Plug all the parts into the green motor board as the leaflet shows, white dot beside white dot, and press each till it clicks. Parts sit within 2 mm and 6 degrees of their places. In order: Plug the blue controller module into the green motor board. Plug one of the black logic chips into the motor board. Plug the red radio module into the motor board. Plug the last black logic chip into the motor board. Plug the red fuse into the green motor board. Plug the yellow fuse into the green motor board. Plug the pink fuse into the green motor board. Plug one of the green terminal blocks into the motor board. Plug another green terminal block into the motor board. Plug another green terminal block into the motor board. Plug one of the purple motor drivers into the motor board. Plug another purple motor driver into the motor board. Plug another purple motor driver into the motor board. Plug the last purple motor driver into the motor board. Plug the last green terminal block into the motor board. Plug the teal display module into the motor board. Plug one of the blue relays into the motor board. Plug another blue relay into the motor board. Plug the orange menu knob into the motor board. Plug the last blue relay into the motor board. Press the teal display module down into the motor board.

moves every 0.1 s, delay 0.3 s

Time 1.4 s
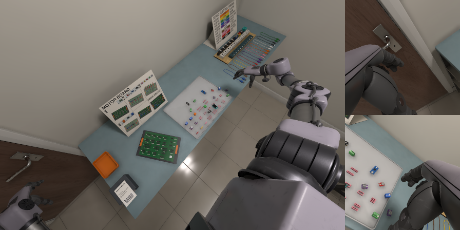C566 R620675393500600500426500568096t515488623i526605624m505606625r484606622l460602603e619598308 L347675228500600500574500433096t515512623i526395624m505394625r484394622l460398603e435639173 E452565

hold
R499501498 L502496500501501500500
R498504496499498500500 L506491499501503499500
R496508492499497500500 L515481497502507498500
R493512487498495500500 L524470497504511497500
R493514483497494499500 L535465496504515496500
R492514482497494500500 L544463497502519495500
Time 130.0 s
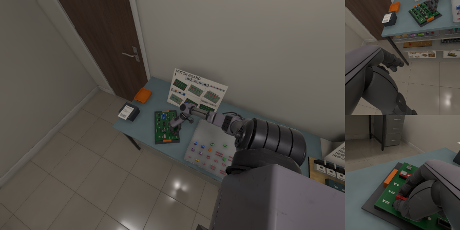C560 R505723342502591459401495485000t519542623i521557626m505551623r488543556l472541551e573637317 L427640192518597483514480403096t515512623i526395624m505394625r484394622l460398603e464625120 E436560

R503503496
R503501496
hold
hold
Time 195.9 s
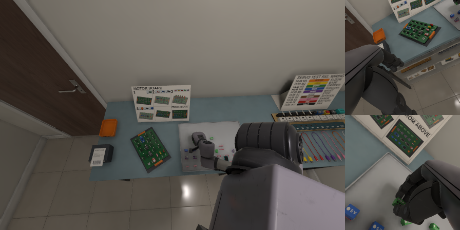C560 R535716315500600499488501599009t515536624i522560625m505558625r488542556l472540551e598635250 L423642187517597483513480403096t515512623i526395624m505394625r484394622l460398603e458628114 E436560

hold
hold
hold
hold
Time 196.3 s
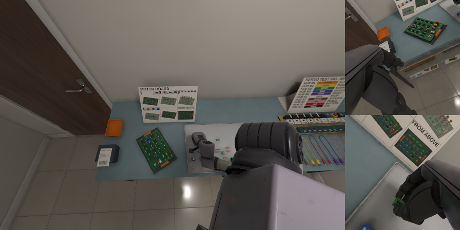C560 R538716320500600499488501599009t515536624i522560625m505558625r488542556l472540551e604635255 L426642192517597483513480403096t515512623i526395624m505394625r484394622l460398603e463628120 E436560

hold
R494494502500495500500
R486489504500488500500
R475491508500479500500
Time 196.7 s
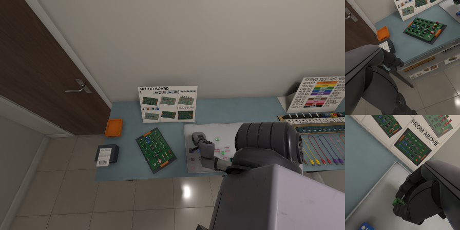C560 R539716320500600499488501599009t515536624i522560625m505558625r488542556l472540551e604635255 L426642192517597483513480403096t515512623i526395624m505394625r484394622l460398603e463628120 E436560

R465496510500470500500
R459499512500466500500
R458500512500465500500
R457500513500464501500
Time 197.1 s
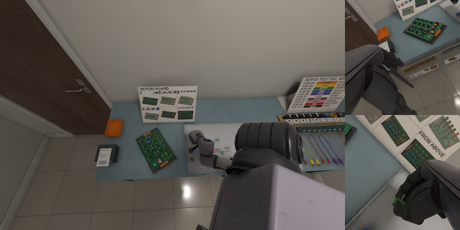C560 R533713322501600499472501596009t515536624i522560625m505558625r488542556l472540551e604636258 L426642192517597483513480403096t515512623i526395624m505394625r484394622l460398603e463628120 E436560

R458499513500464501500
R458499513500464500500
R458500512499465500500t501519493r500501500l500501500
R456500513499464500500
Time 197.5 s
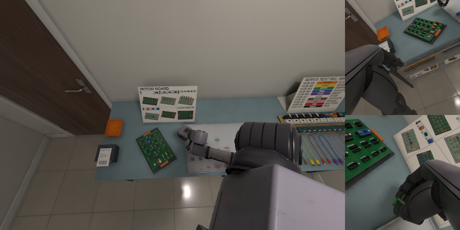C560 R515713327501600500428501569008t515536624i522560625m505558625r488542556l472540551e599641270 L426642192517597482513480403096t515512623i526395624m505394625r484394622l460398603e463628120 E436560

R457499513499463500500
R458499512499464500500
R458500512499464500500
R458502512499465501500
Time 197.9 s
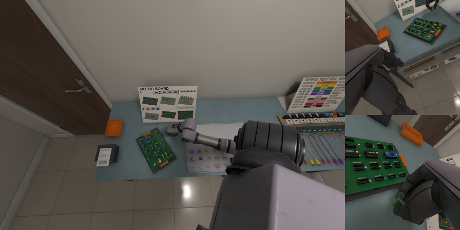C560 R500713332501600500405501530009t515536624i522560625m505558625r488543556l472540551e587646287 L426642192517597482513480403096t515512623i526395624m505394625r484394622l460398603e463628120 E436560

R460504512499467501500
R470508509500475500500
R480512505500483500500
R491509501500492500500
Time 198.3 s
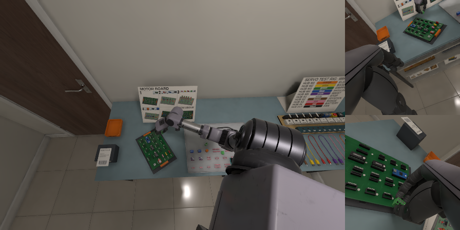C560 R479714338500600501404501472009t515536624i522560625m505558625r488543556l472540551e566649301 L426642192517597482513480403096t515512623i526395624m505394625r484394622l460398603e463628120 E436560

hold
hold
hold
hold
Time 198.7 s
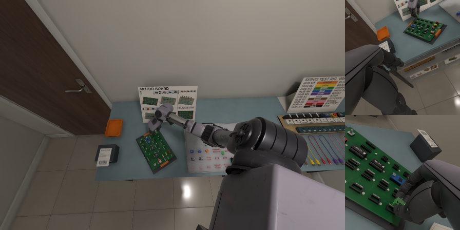C560 R470717341500600500415500447009t515536624i522560625m505558625r488543556l472540551e548648305 L426642192517597482513480403096t515512623i526395624m505394625r484394622l460398603e463628120 E436560

R501500500
R502500500
hold
hold
hold
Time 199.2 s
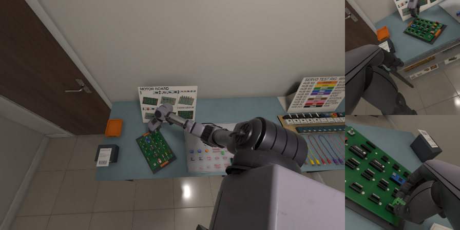C560 R470717341500600500415500447009t515536624i522560625m505558625r488543556l472540551e548648305 L426642192517597483513480403096t515512623i526395624m505394625r484394622l460398603e463628120 E436560

R500505501498496502500t503526489i499486495m500485493
R500510501498494504500t503528487i499485494
R499511501499496503500m500484492
R500510500499498501500i499485494
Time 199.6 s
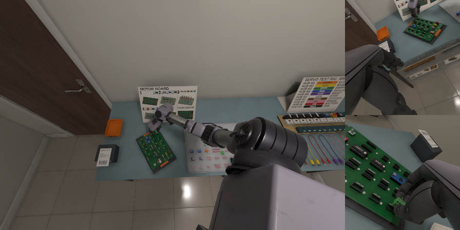C560 R471718341500600500415500447008t515536624i522560625m505558625r488543556l472540551e548648305 L426642192517597483513480403096t515512623i526395624m505394625r484394622l460398603e463628120 E436560

R500508500
R500507500
R500507500
R500508500
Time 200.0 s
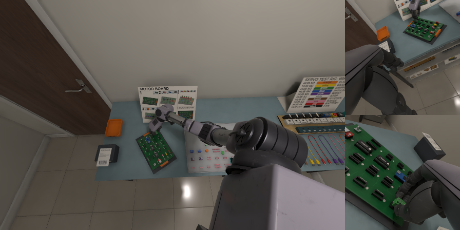C560 R470722341496600498419496442008t514536624i522559625m505558625r488543556l472540551e545647307 L426642192517597483513480403096t515512623i526395624m505394625r484394622l460398603e463628120 E436560

R500510500
R501511499
R501511500t504529487i499486495m500485493
R501510500
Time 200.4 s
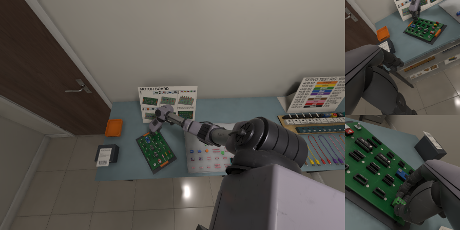C560 R470724341496600498419495442008t515536624i522559625m505558625r488543556l472540551e544647307 L426642192517597483513480403096t515512623i526395624m505394625r484394622l460398603e463628120 E436560

R501505499
R501501499
R501499500
R501498500
R500498500
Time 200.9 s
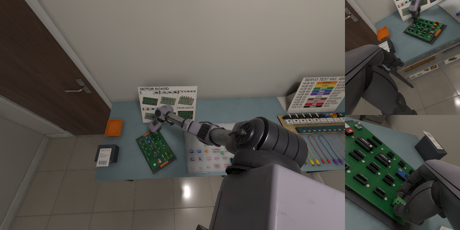C560 R470724341496600498419495442008t515536624i522559625m505558625r488543556l472540551e544647307 L426642192517597483513480403096t515512623i526395624m505394625r484394622l460398603e463628120 E436560

R500498500
hold
hold
R500499500t502515495i499492497m500492496
R500500500t501500500i500499500m500499500
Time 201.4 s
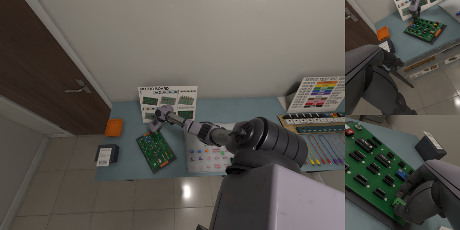C560 R470724341496600498419496442008t515536624i522560625m505558625r488543556l472540551e544647307 L426642192517597483513480403096t515512623i526395624m505394625r484394622l460398603e463627120 E436560

Rt500499500i500501500m500501500
R501499500i500501500
R501498500t500500499i500501500m500501500
R500497500i500501500m500501500
R500493500t500496500i500505500m500505500
R502489500t500492500i501507499m500507499r500498505l500498504
R510483499500495500500t500493501i500505500r500497506l501497506
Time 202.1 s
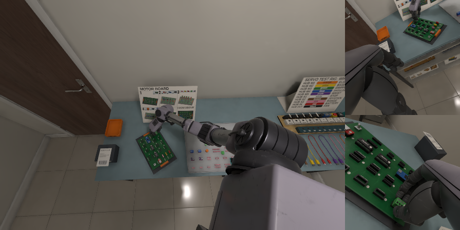C560 R470723341496600498419496442013t515533624i522562626m505560626r488543556l472540551e544647307 L426642192517597483513480403096t515512623i526395624m505394625r484394622l460398603e463628120 E436560

R521480496500489500500t500497501i500501500m500503500r500498507
R539483492500480500500r500499506l500499504
R555489488500472499500i500499500l500500503
R563495486500468499500m500499500
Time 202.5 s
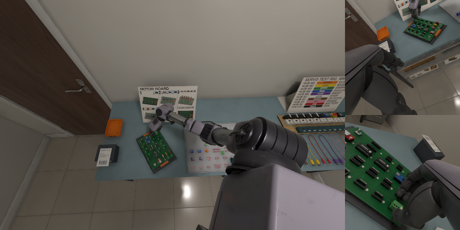C560 R472718340496600498420496440025t515527624i522567625m505567625r488541560l473538554e548647308 L426642192517597483513480403096t515512623i526395624m505394625r484394622l460398603e463628120 E436560

R566498486500466499500r500500501
R567500485500465499500
R568501485500464499500
R567501485500465499500
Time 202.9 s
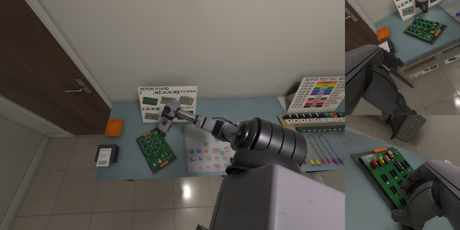C560 R492713336498600498447497415025t515527625i522567625m505567626r489540565l473538559e564644311 L426642192517597483513480403096t515512623i526395624m505394625r484394622l460398603e463627119 E436560

R566501486500466499500
R568501486500465499500
R567502485501465499500
R567505485501465499500
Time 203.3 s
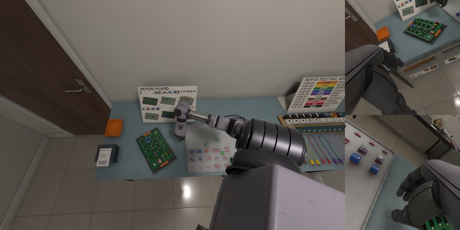C560 R520713329499600499495499400025t515527625i522567625m505567626r489540566l473538559e580639312 L426642192517597483513480403096t515512623i526395624m505394625r484394622l460398603e463627119 E436560

R563509486500468499500
R547513490500476499500
R530516493500484500500
R515519496500492500500
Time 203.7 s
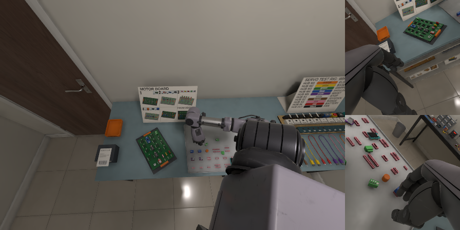C560 R545713324500600500538500408025t515527625i522567625m505567626r489540566l473538559e597632307 L426642192517597483513480403096t515512623i526395624m505394625r484394622l460398603e463627119 E436560

R505519499
R500512500
R499505500
hold
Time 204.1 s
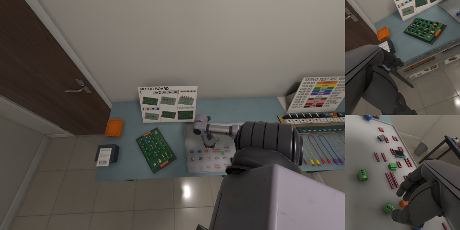C560 R563719320500600500565500424025t515527625i522567625m505567626r489540566l473538559e602633299 L426642192517597483513480403096t515512623i526395624m505394625r484394622l460398603e463628120 E436560

hold
R501503501
R501507501501501500500
R501510501
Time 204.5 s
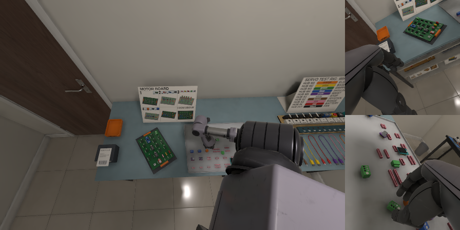C560 R563723320500600500566500424025t515527625i522567625m505567626r489540566l473538559e600635296 L426642192517597483513480403096t515512623i526395624m505394625r484394622l460398603e463628120 E436560

R500511500
R500509500
R500505500
hold
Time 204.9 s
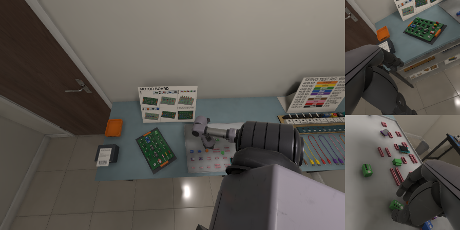C560 R563726320500600501565500424025t515527625i522567625m505567626r489540566l473538559e599637295 L426642192517597483513480403096t515512623i526395624m505394625r484394622l460398603e463628120 E436560

hold
Rt500503500i500498500m500498500
Rt500506500i500495500m500494500
hold
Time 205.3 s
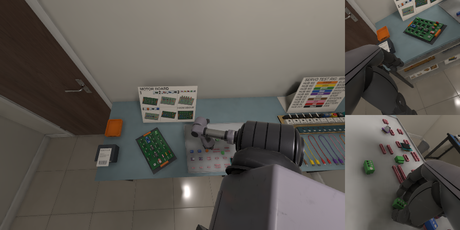C560 R563728320500600501565500424025t515527625i522567625m505567626r489540566l473538559e597638294 L426642192517597483513480403096t515512623i526395624m505394625r484394622l460398603e463628120 E436560

Rt500506500i500495500m500494500
Rt500505500i500495500m500494500
Rt500506500i500495500m500494500
Rt500503499i500499500m500498499
Rt501511496i500496498m500496497r500500499l500500499
